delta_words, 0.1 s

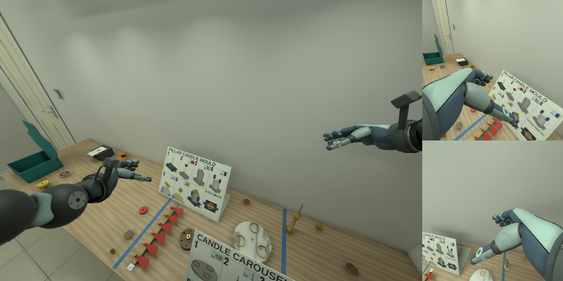R 332 206 339, -71 60 38, 56 14 82, 81, tips 13 -10 103, 18 89 104, 3 90 105, -11 90 102. L -218 307 329, 60 55 58, 70 0 -72, 81, tips 13 10 103, 18 -89 104, 3 -89 105, -11 -90 102. Base. Camera 747, 0 51 86, 100 0 0

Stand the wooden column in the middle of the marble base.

R up 1 near 1 tipaway 0 L near 1 tipaway 0 B513480516
